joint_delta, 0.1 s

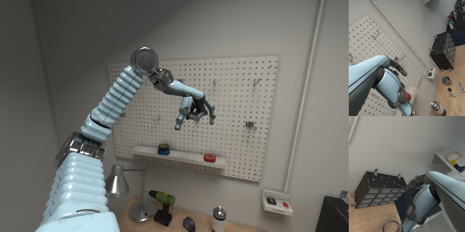R joints 97 32 -60 83 -126 89 -114, 614 45 1489, 0 0 -100, 100 0 0, 108, tips 16 23 126, 25 155 127, 7 155 127, -11 156 122, -28 156 103. L joints -19 90 73 103 96 -95 10, 331 468 1578, 0 0 -100, -100 0 0, 78, tips 16 -22 127, 17 -155 127, 6 -78 99, -11 -75 99, -22 -81 109. Torso joints 697. Camera 54 84 1709, 45 87 -22, 89 -46 0

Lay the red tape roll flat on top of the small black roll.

L500500500500500500500495t500499500i499500500m501510484r501512478l502520459
